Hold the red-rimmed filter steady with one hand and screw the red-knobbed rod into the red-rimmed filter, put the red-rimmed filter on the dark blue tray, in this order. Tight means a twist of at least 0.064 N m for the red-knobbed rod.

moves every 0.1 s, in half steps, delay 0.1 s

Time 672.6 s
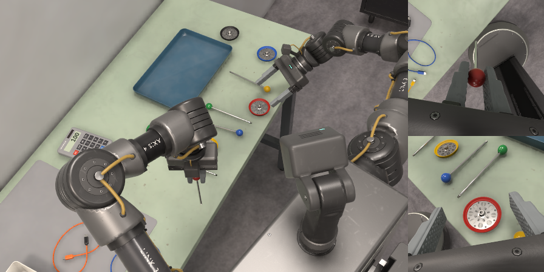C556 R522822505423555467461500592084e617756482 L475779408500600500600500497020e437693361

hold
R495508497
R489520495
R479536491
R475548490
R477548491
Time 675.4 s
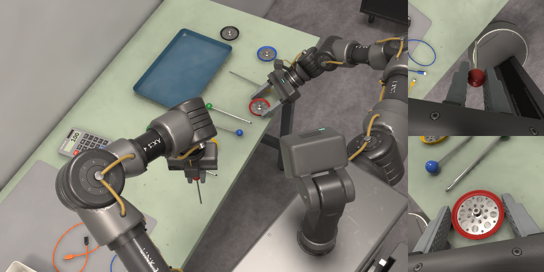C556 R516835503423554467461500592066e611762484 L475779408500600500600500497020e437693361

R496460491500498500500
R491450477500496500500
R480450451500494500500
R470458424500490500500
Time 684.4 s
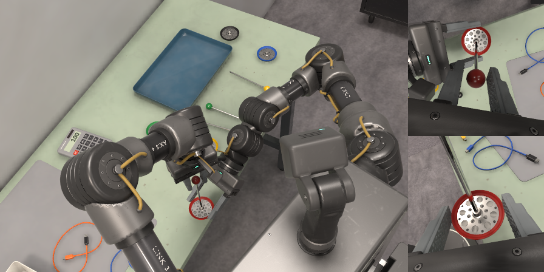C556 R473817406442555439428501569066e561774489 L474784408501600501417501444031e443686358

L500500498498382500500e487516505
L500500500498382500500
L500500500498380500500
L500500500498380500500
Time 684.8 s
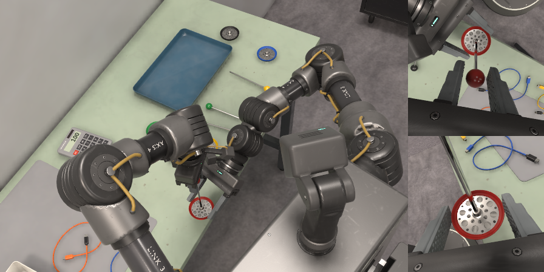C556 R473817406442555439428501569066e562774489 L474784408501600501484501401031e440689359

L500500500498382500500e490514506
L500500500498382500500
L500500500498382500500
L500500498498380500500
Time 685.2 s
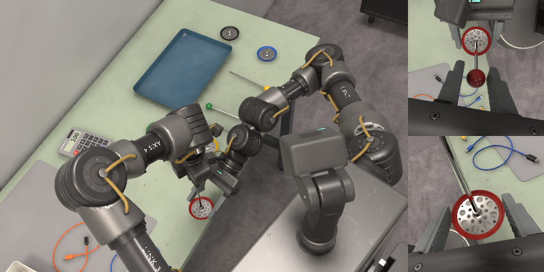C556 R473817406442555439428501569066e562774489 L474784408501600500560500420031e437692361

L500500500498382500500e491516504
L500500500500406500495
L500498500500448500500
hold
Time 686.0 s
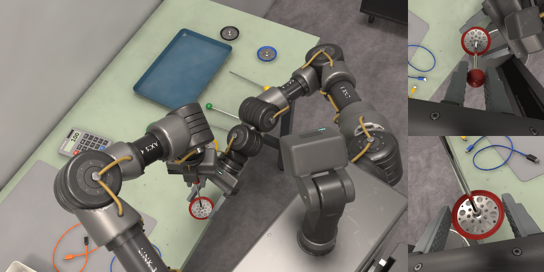C556 R473817406442555439428501569066e561774489 L474784408501600501600499492022e435696362

hold
hold
L500500500500500500495
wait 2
L500500500500548500500
L500500498502594500500
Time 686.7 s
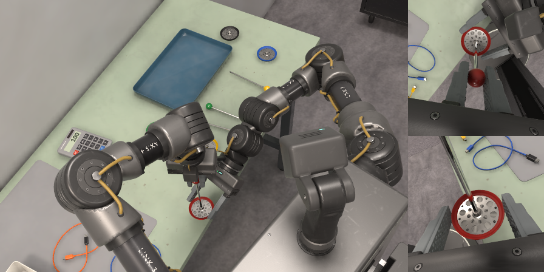C556 R473817406442555439428501569066e562774489 L474784408501600500600499492020e435696362

L500500498502618500500e514478493
L500500498502620500500
L500500500502622502500
L500500500502622502500
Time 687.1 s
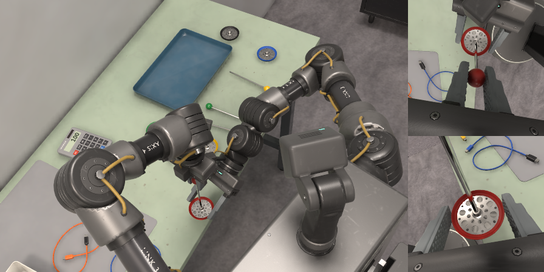C556 R473817406442555439428500569066e562774489 L474784408502600500578499437020e437693361

L500500500502622502500e517480496
L500500500502622500500
L500500500502622500500
L500500498502622500500e518480494
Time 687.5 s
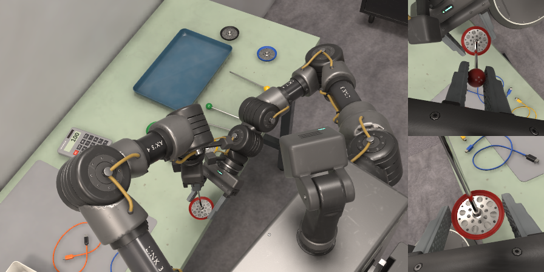C556 R473817406442555439428500569066e562774489 L474784408501600500495500400020e440690360

L500500498502620500500
L500500500502620500500
L500500500502622500500e519480496
L500500500502622500500
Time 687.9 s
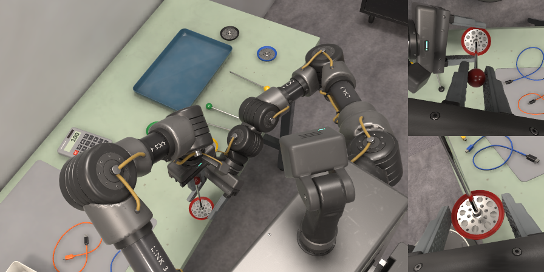C556 R473817406442555439428500569066e562774489 L474784408501600500423501436020e443686359

L500500498502622500500
L500500498502622500500
L500500500502622500500e524482495
L500500500502622502500
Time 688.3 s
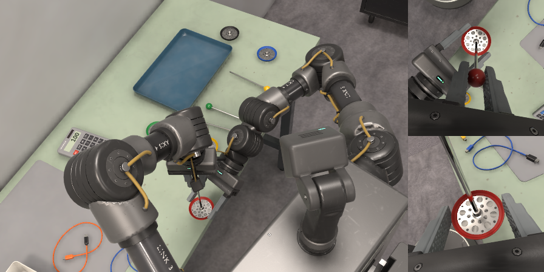C556 R473817406442555439428500569066e562774488 L474784408501600500401501515020e446683358

L500500500502622502500
L500498500502622500500
L500500500502620500500e524484495
L498500500502620500500
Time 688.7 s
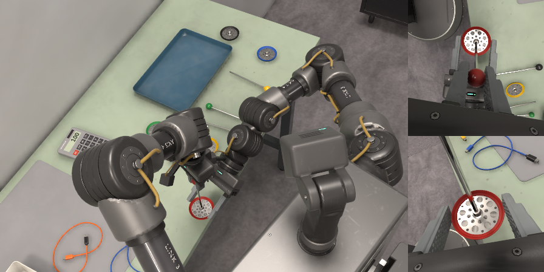C556 R473817406442555439428500569066e561774489 L474784408501600500445500583020e450680357

L500500500502622500500
L500498500502622500500
L500500500502622500500e529486498
L500500500502614500511
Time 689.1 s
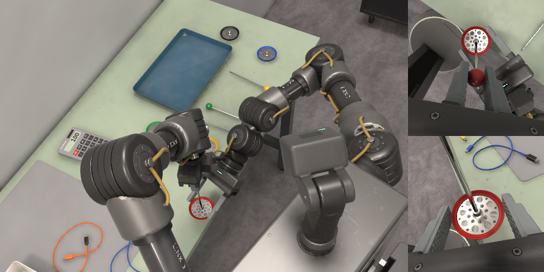C556 R473817406442555439428501569066e561774489 L474784408501600500524499597020e455677356

L500500500502576502500
hold
L500500498500506500500
L500500498500492500500
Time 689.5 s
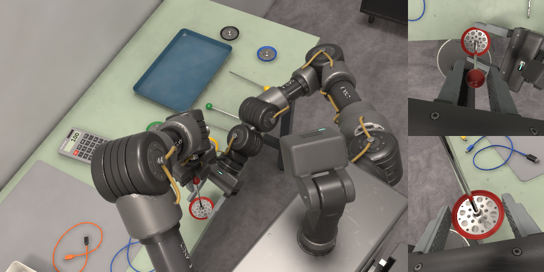C556 R473817406442555439428501569066e561774489 L474784408501600501571499570031e459675356

L500500500498454500500
L500500500498410500500
L500500500498386500500
L498500500500378500500e475510501
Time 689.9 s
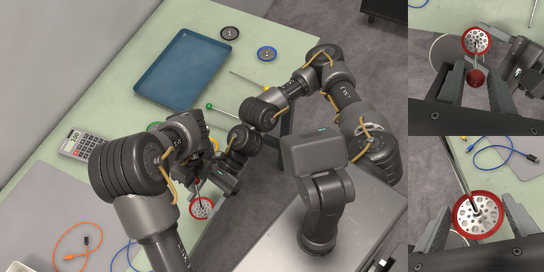C556 R473817406442555439428501569066e561774489 L474784408501600500548500588031e457676356

L498500500500378500500
L500500498500378500500
L502500500498378500500
L500500500498378500500e481514502
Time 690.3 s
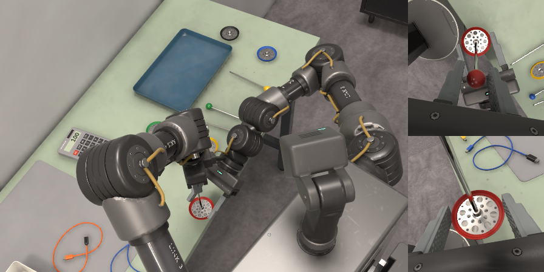C556 R473817406442555439428501569066e562774489 L474784408501600500467500594031e452679357

L500500500498378500500
L500498500500378500500
L500498500500378500500
L500500500500380500500e483512504
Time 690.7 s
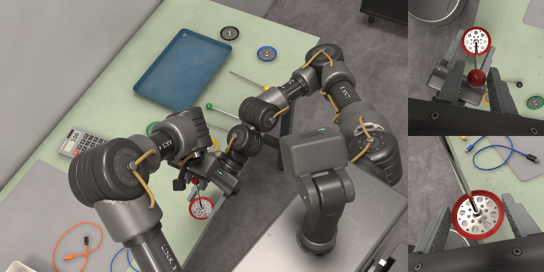C556 R473817406442555439428501569066e561774489 L474784408501600500412501548031e447682357

L500502498498378500500
L500500498498380500500
L500500500498380500500
L500500500498380500500e487516503
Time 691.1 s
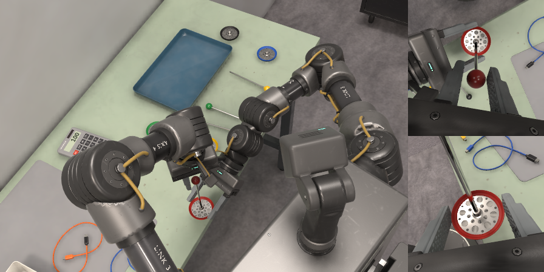C556 R473817406442555439428501569066e562774489 L474784408501600500405501467031e443685358

L500500500498378500500
L500500500498378500500
L500498500498378500500e484516507
L500500498498378500500
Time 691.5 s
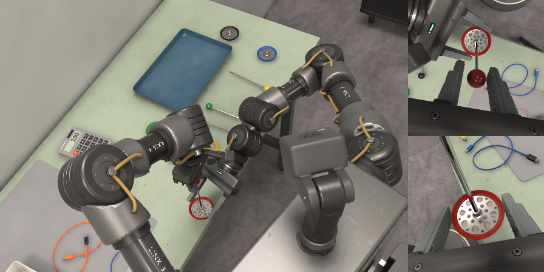C556 R473817406442555439428501569066e561774489 L474784408501600500470501405031e440689359

L500500498500378500500
L500502498498378500500e489518506
L500500500498380500500
L500500500498378500500
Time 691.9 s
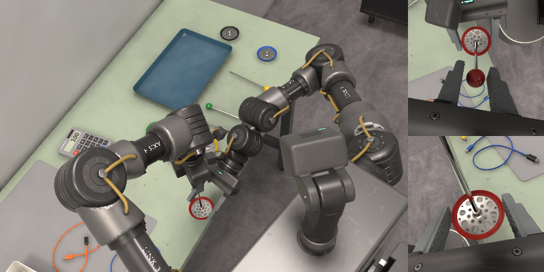C556 R473817406442555439428501569066e562774488 L474784408501600501541500409031e437692360

L500500500498378500500
L500500500498386500500e493514505
L500500500500424500500
hold
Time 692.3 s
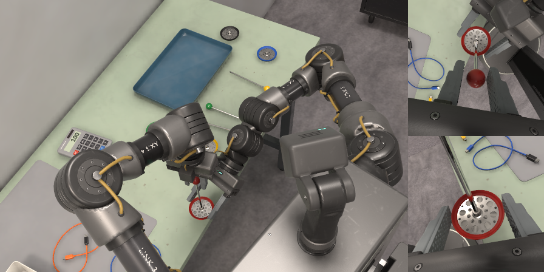C556 R473817406442555439428501569066e562774489 L474784408501600500597499478031e435696362

L500498498500494500500
L500500500500500500495
hold
L500500500
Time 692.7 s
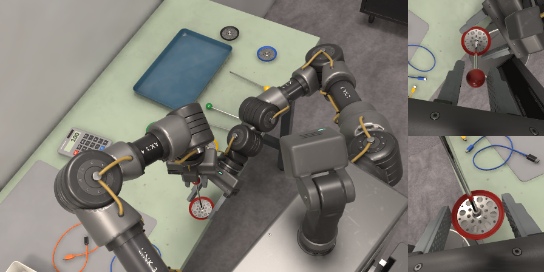C556 R473817406442555439428501569066e561774489 L474784408501600501600499492031e435696362

hold
L500500498500500500495
hold
L500500500500500500495
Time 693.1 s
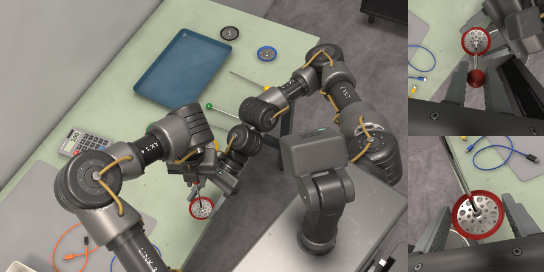C556 R473817406442555439428500569066e561774489 L474784408501600501600499492021e435696362

hold
L500500500500500500495
hold
hold
L500500500500546500500
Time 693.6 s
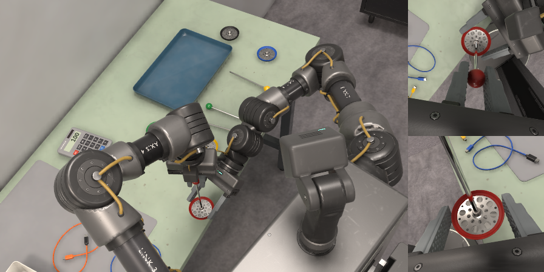C556 R473817406442555439428501569066e561774489 L474784408501600501600499492020e435696362

L500500500500594500500
L500500500502620500500
L500500498502620500500e514478493
L500500498502622500500
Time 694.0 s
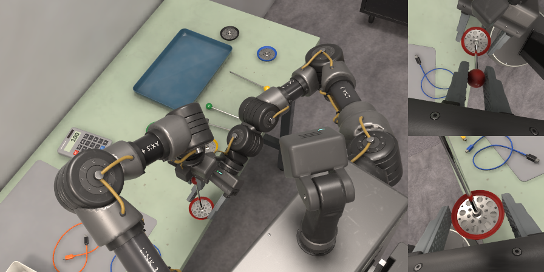C556 R473817406442555439428501569066e561774489 L474784408501600500578499437020e436695361

L500500498502622502500
L500500500502622502500
L500500500502622500500e518478494
L500500500502622500500
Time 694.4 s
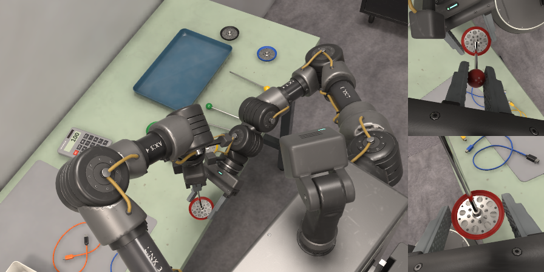C556 R473817406442555439428500569066e561774489 L474784408501600500506500400020e439691360

L500500500502622500500
L500500498502622500500
L500500500502620500500e519480496
L500500500502622500500
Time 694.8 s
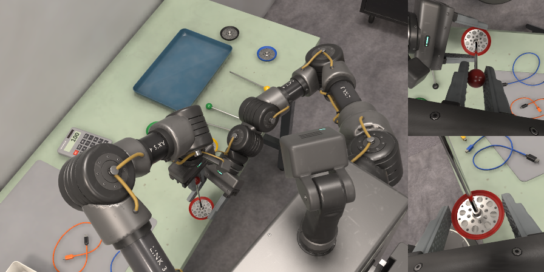C556 R473817406442555439428501569066e562774489 L474784408501600500437501422020e441687359

L500500500502622502500
L500500498502622500500
L500500500502622500500e522482495
L500500500502620500500
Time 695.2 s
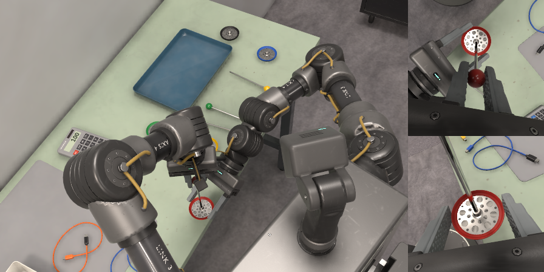C556 R473817406442555439428501569066e562774488 L474784408501600500400501505020e445684358

L500500500502620502500
L500500498502622500500
L500500500502624500500e526482495
L498500500502622500500
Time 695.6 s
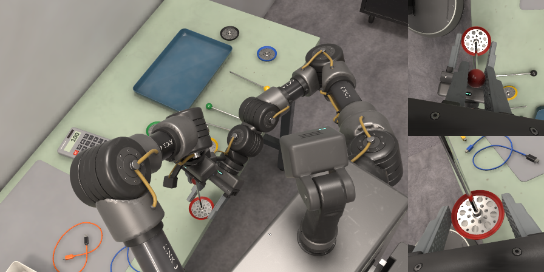C556 R473817406442555439428500569066e562774489 L474784408501600500436501577020e449681357

L500500500502622502500
L500500500502620500500
L500500500502620500500
L500500500502622500500e527486498
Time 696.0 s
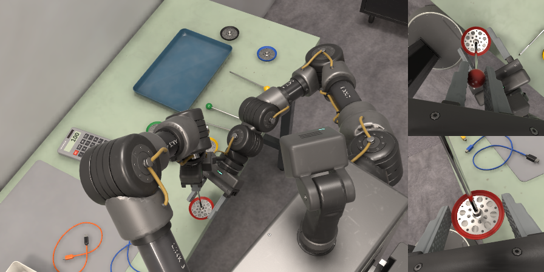C556 R473817406442555439428501569066e561774489 L474784408501600500514500599020e454678357

L500500500502614500511
L500500498502576500500
L500500498500534500500
hold
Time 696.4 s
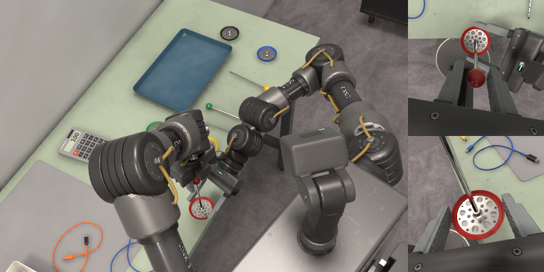C556 R473817406442555439428501569066e562774489 L474784408501600501569499573031e458675356

L498500500500492500500
L500500500500452500500
L500498500500410500500
L502498500498386500500e483510502
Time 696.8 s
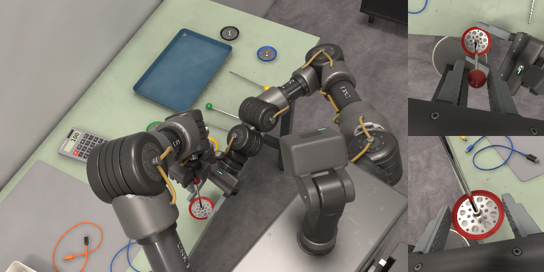C556 R473817406442555439428501569066e562774489 L474784408501600500556499583031e457676356

L500500500498380500500
L500500500498378500500
L500500500500378500500
L500500500500378500500e479512503
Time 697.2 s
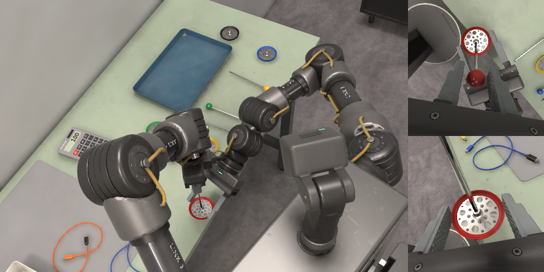C556 R473817406442555439428501569066e561774489 L474784408501600500477500597031e453678357

L500500500498378500500
L500500500498380500500
L500500500498380500500e481516504
L500500500498378500500
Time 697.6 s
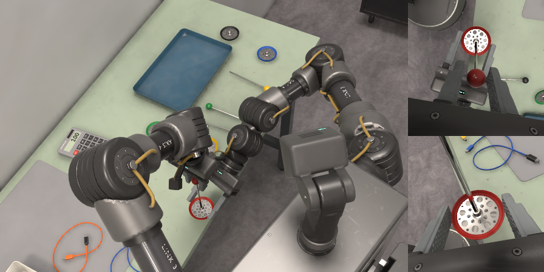C556 R473817406442555439428501569066e562774488 L474784408501600500413501549031e448681358

L500500498500378500500
L500500498500378500500e483516504
L500500498498378500500
L500500500498378500500
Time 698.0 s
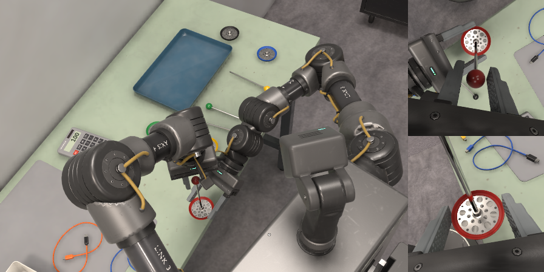C556 R473817406442555439428501569066e562774489 L474784408501600501405501468031e444684358

L500500500498378500500e485516505
L500500500498378500500
L500500500498378500500
L500500498498380500500
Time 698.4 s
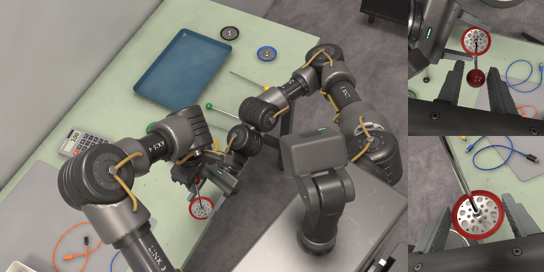C556 R473817406442555439428501569066e562774489 L474784408501600500451501413031e441688359

L500500500498380500500e489516506
L500500500498378500500
L502500500500378500500
L500500498498378500500e489516506
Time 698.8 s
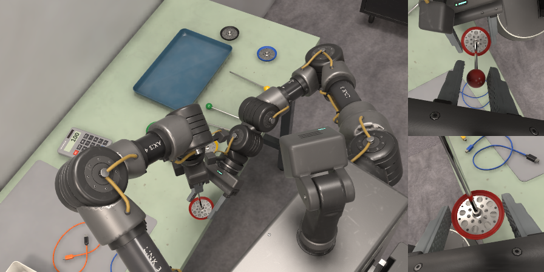C556 R473817406442555439428501569066e562774489 L474784408501600500541500409031e438691360

L500500498498378500500
L500500500498378500500
L500500500498386500500
L498500500500424500500
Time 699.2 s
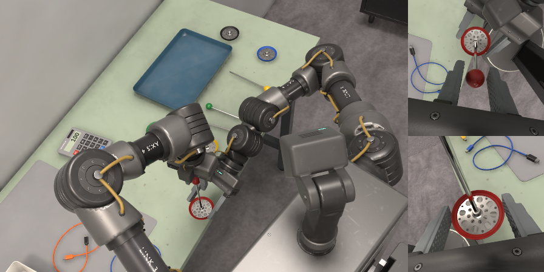C556 R473817406442555439428501569066e562774488 L474784408501600500595499469031e436695362

L500500500500468500500
hold
L500498500500500500495
hold
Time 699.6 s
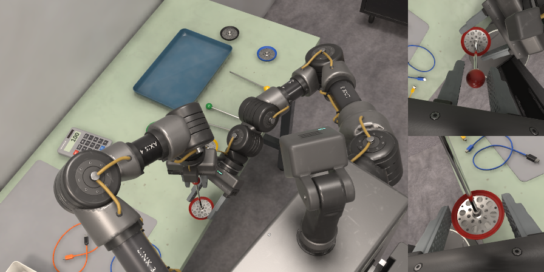C556 R473817406442555439428501569066e562774489 L474784408501600501600499493031e434697362

L500500500
L500500498500502500495
hold
L500500500500500500495
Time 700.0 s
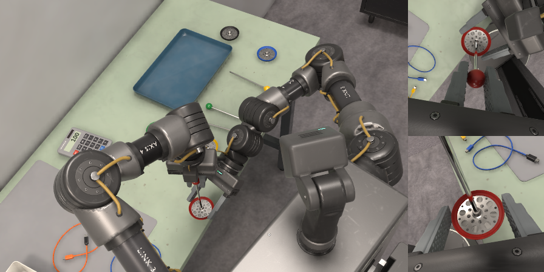C556 R473817406442555439428501569066e562774489 L474784408501600501600499492021e434697362

L500500500
L500500500500500500495
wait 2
L500500498500546500500e509488496
L500500498500592500500
